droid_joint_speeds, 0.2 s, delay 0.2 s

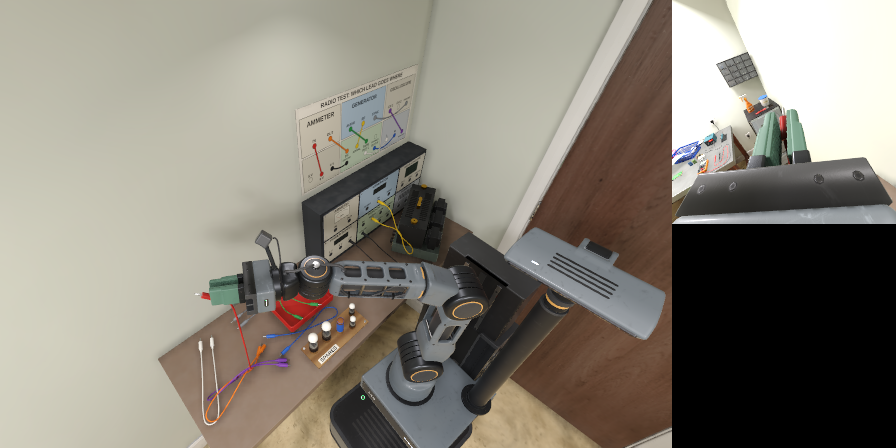R joints 34 -13 96 -95 -12 -75, 477 -230 523, 93 -36 11, -34 -93 -15, 11. Torso joints 365. Base. Camera 522 194 1039, -45 -58 -68, -80 60 1

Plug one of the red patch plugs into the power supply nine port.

[0.19, -0.06, -0.30, 0.02, -0.53, -0.12, 1.00, 0.000, 0.000, 0.000, 0.00]
